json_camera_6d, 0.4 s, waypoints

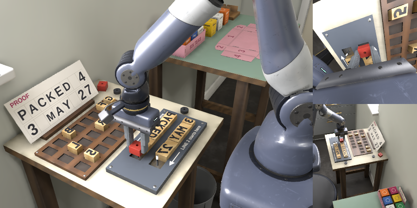R -49 107 828, 1 82 57, -86 -28 42, 33. Base. Camera 607, -1 -82 -57
{"arm": {"position": [-0.049, 0.107, 0.828], "rotation": [-0.508, 0.495, -0.705, -0.861, -0.283, 0.422], "gripper": 0.033}, "base": [0.000, 0.000, 0.000]}

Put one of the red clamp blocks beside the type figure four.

{"arm": {"position": [-0.050, 0.109, 0.829], "rotation": [-0.507, 0.500, -0.702, -0.862, -0.282, 0.422], "gripper": 0.025}, "base": [0.000, 0.000, 0.000]}
